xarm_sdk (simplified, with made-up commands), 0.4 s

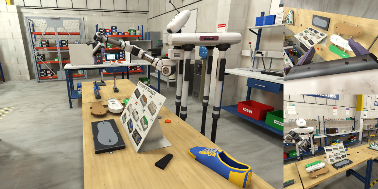R 806 158 396, -16 62 -77, 69 -48 -54, 110. Base. Camera 381 1564 513, 6 -96 -28, -100 -6 -1
arm.set_servo_cartesian([805.9, 157.5, 396.1, -144.9, -20.7, 41.3])
arm.set_gripper_position(850)
base.move(0.0, 0.0, 0.0)

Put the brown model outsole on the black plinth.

arm.set_servo_cartesian([806.6, 158.8, 389.1, -145.2, -21.1, 42.3])
base.move(-0.3, 0.1, 0.0)
